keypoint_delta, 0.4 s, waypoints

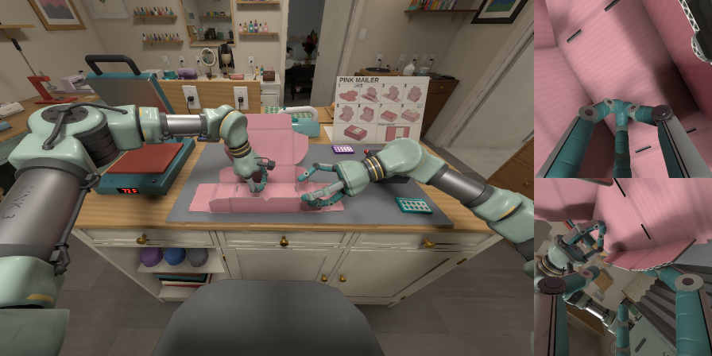R 110 347 336, -88 47 -3, 21 34 -92, 74, tips 0 -45 147, 41 15 146, -39 23 146. L -30 422 432, 28 96 0, -3 1 -100, 0, tips 0 5 143, 6 -2 145, -3 -4 144. Base. Head 1 41. Camera 1309, 0 66 75, 100 0 0

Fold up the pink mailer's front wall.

R524527471499489509502509509t500499500i499506500m500500500 L501514499496500454498500541t500475481i463520463m533520466 B500500500
